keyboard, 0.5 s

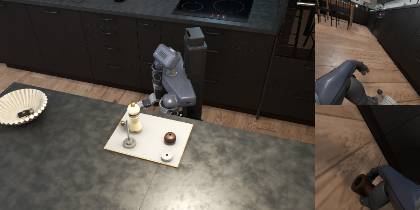R -278 1938 1999, 30 95 -5, 18 0 98, 40, tips 15 19 124, 24 75 125, 7 74 125, -10 42 56, -22 41 51. L -420 1597 1782, 15 61 78, 98 0 -18, 70, tips 15 -4 124, 24 -89 126, 6 -89 125, -10 -40 66, -21 -39 60. Base. Camera 2014, -2 66 76, 100 3 0

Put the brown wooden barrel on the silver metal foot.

R> a3 r14 k2 q3 j3 x15 L> x1
